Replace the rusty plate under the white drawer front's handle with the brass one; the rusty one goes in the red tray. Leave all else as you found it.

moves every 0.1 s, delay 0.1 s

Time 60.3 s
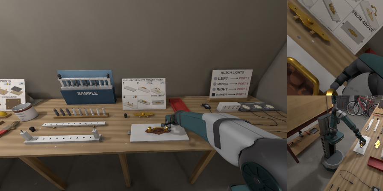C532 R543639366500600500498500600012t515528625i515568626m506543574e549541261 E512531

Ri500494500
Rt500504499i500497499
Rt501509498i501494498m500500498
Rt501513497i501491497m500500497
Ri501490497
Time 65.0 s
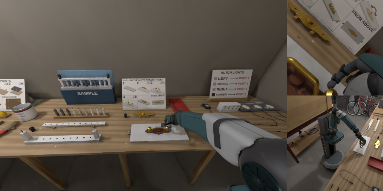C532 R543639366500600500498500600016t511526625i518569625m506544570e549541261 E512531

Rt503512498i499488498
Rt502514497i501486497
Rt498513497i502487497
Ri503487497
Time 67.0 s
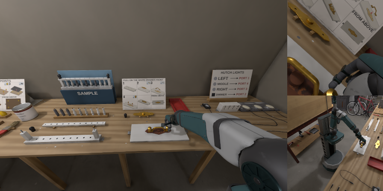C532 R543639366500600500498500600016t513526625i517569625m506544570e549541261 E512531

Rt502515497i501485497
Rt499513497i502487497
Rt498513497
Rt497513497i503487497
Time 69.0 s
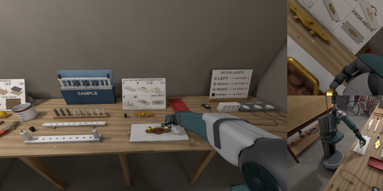C532 R543639366500600500498500600015t514526624i516568625m506544570e549541261 E512531

Rt499514497i502486497
hold
Rt498513497i503488497
Rt497513497i503487497
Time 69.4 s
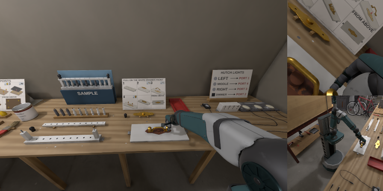C532 R543639366500600500498500600010t513529624i516564625m506544570e549541261 E512531

Rt497514497i504487497
Rt497515497i504486496
Rt498516497i504486496
Rt499517497i503486496
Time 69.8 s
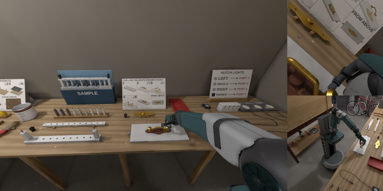C532 R543639366500600500498500600008t508530624i522563625m506544570e549541261 E512531

Rt501517498i501486496
Rt496504500i503497500
Rt495501500i503500500
Rt495499500i504502500
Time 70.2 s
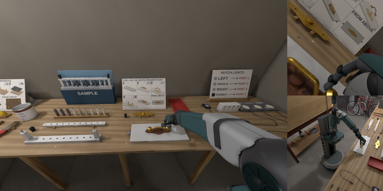C532 R543639366500600500498500600003t502534625i528560625m506544570e549541261 E512531

Rt498498500i502503500
Rt504494500i496506500
Rt511492500i489508500
Rt515492500i486507500
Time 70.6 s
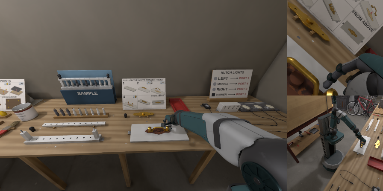C532 R543639366500600500498500600008t501531625i528564625m506544570e549541261 E512531

Rt512496499i489503500
Rt507504499i494495499
Rt503512498i498488498
Rt502515497i501485497
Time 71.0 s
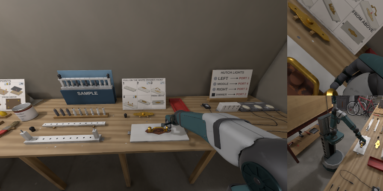C532 R543639366500600500498500600013t514527624i516566625m506544570e549541261 E512531

Rt499513497i502487497
Rt498513497i503487497
Ri504487497
Rt497514497i504487496
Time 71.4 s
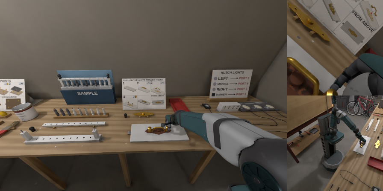C532 R543639366500600500498500600010t513529624i516564625m506544569e549541261 E512531

Rt497515497i504486496
Rt497516497i503486496
Rt498517497i503486496
Ri502485496
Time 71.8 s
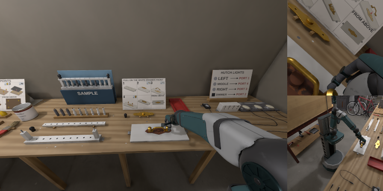C532 R543639366500600500498500600008t506531625i523563625m506544570e549541261 E512531

Rt502516498
Rt496502500i503499500
Rt495499500i504502500
Rt496498500i503503500
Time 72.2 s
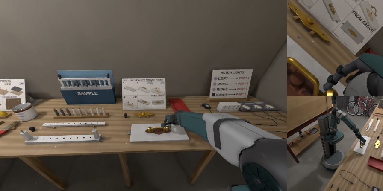C532 R543639366500600500498500600003t501534625i529559625m506544570e549541261 E512531

Rt501495500i499505500
Rt508493500i492508500
Rt514492500i487508500
Rt514494500i487505500
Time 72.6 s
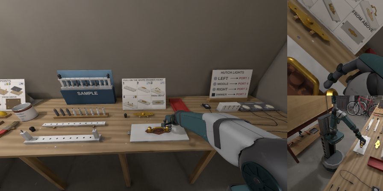C532 R543639366500600500498500600011t503529625i526566625m506544570e549541261 E512531

Rt510501499i492498499
Rt505509498i497491498
Rt502514497i500486497
Rt498513497i501486497
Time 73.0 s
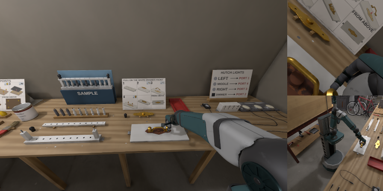C532 R543639366500600500498500600012t515528624i516565625m506544570e549541261 E512531

Rt498513497i502487497
Rt497513497i503487497
Rt497514497i504487497
Rt497515497i505487496
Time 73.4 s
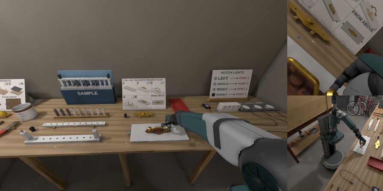C532 R543639366500600500498500600010t513529624i516564625m506544569e549541261 E512531

Rt497516497i505486496
Rt498516497i504486496
Rt499517497i502485496
Rt501516498
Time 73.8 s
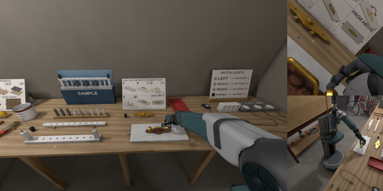C532 R543639366500600500498500600006t506532624i525561625m506544570e549541261 E512531

Rt496503500i503498500
Rt495501500i503501500
Rt495499500i504502500
Rt498497500i501504500
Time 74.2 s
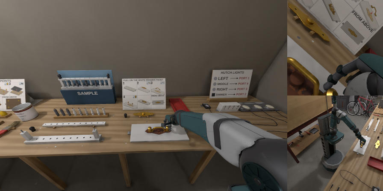C532 R543639366500600500498500600004t500533625i529560625m506544570e549541261 E512531

Rt505494500i495507500
Rt512492500i488508500
Rt515493500i486506500
Rt512497499i490501500
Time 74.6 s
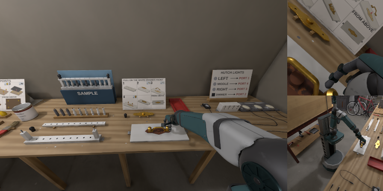C532 R543639366500600500498500600013t506528625i523568625m506544570e549541261 E512531

Rt506505498i495494499
Rt503513497i500487497
Rt501515497i501486497
Rt498513497i502487497
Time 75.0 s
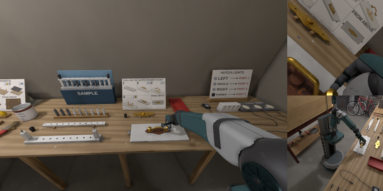C532 R543639366500600500498500600011t514529624i516565625m506544570e549541261 E512531

hold
Rt497513497i503487496
Rt497514497i504487496
Rt497515497i505486496
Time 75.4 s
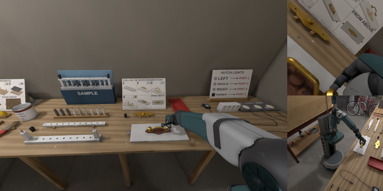C532 R543639366500600500498500600010t512529624i517564625m506544570e549541261 E512531

Rt497516497i505486496
Rt498517497i503485496
Rt500517498i501485496
hold
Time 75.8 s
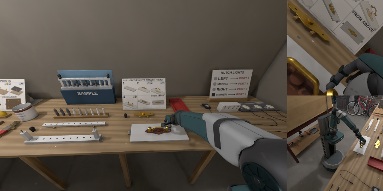C532 R543639366500600500498500600005t504532624i526561625m506544570e549541261 E512531

Rt496502500i503499500
Rt495499500i504502500
Rt496497500i503503500
Rt502495500i498506500
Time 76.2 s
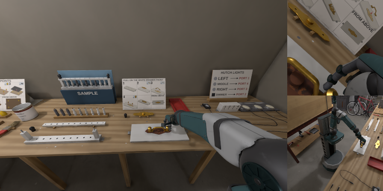C532 R543639366500600500498500600004t499533625i530560625m506544570e549541261 E512531

Rt510492500i491508500
Rt515492500i486508500
Rt513495499i487504500
Rt508502499i493497499
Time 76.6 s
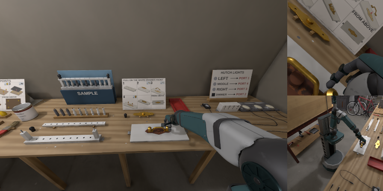C532 R543639366500600500498500600015t510526625i520569625m506544570e549541261 E512531

Rt504510498i498489498
Rt502515497i501485497
Rt499513497i502487497
Rt498513497
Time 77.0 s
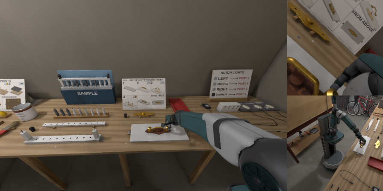C532 R543639366500600500498500600011t514529624i515565625m506544570e549541261 E512531

Rt497513497i503487497
Rt497514497i504487496
Rt497515497i504486496
Rt497516497i504486496
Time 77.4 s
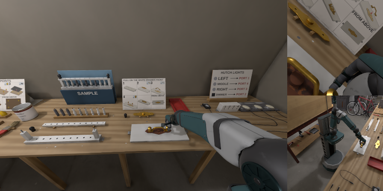C532 R543639366500600500498500600010t510529624i519564625m506544570e549541261 E512531

Rt498516497i503486496
Rt500517497i502485496
Rt501516498
Rt496503500i503498500
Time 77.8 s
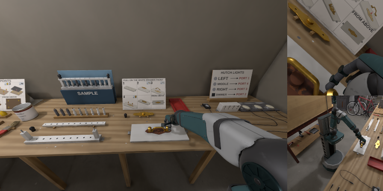C532 R543639366500600500498500600004t503533624i527560625m506544570e549541261 E512531

Rt495500500i504501500
Rt496498500i504503500
Rt500496500i500505500
Rt507493500i494507500
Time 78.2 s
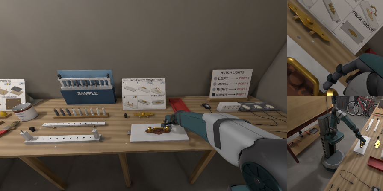C532 R543639366500600500498500600006t498532625i531562625m506544570e549541261 E512531

Rt513492500i487508500
Rt514493500i486506500
Rt510499499i490500499
Rt505507499i496492499
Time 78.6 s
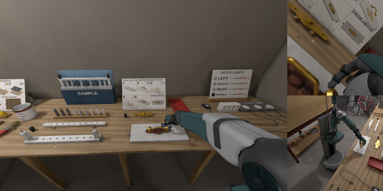C532 R543639366500600500498500600017t512525625i518569625m506544570e549541261 E512531

Rt503514497i500486497
Rt499514497i502486497
Ri502487497
Rt498513497i503487497
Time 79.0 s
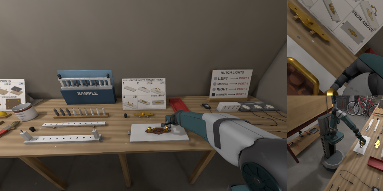C532 R543639366500600500498500600011t514529624i515565625m506544569e549541261 E512531

Rt498513497i504487497
Rt497514497i505487496
Rt497515497i504486496
Rt498516497i503486496
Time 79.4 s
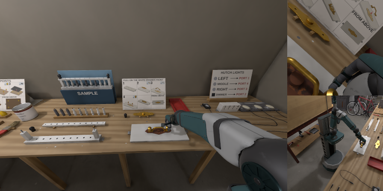C532 R543639366500600500498500600009t510530624i521564625m506544570e549541261 E512531

Rt499517497i502486496
Rt501516498i501486496
Rt496504500i503497500
Rt496501500i504500500
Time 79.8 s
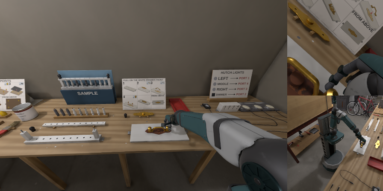C532 R543639366500600500498500600003t502534624i527559625m506544570e549541261 E512531

Rt495499500i504502500
Rt498497500i502503500
Rt504494500i496506500
Rt511492500i489508500
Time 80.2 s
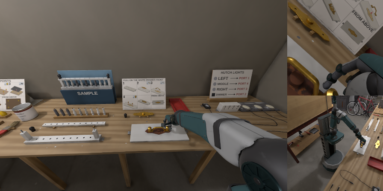C532 R543639366500600500498500600006t498532624i531562625m506544570e549541261 E512531

Rt515493500i486507500
Rt512497500i489503500
Rt507504499i494495499
Rt504511498i499488498
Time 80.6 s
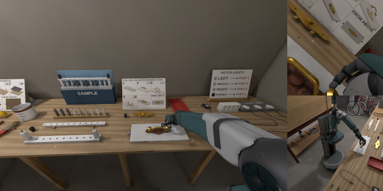C532 R543639366500600500498500600016t513526625i516569625m506544570e549541261 E512531

Rt502515497i501485497
Rt499513497i502487497
Rt498513497
Rt497513497i503487497
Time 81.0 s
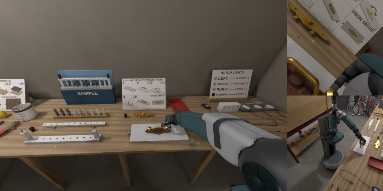C532 R543639366500600500498500600011t513529624i516564625m506544570e549541261 E512531

Rt497514497i504487496
Rt497515497i505486496
Rt497516497i504486496
Rt498517497i503486496
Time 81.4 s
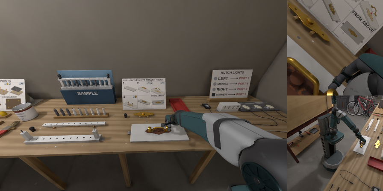C532 R543639366500600500498500600008t507530625i523563625m506544570e549541261 E512531

Ri501485496
Rt502516497
Rt496502500i503499500
Rt495499500i504502500
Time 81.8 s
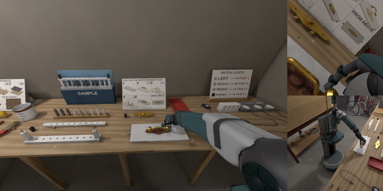C532 R543639366500600500498500600002t501534624i528559625m506544570e549541261 E512531

Rt496498500i504503500
Rt501495500i499505500
Rt508493500i492507500
Rt514492500i487508500
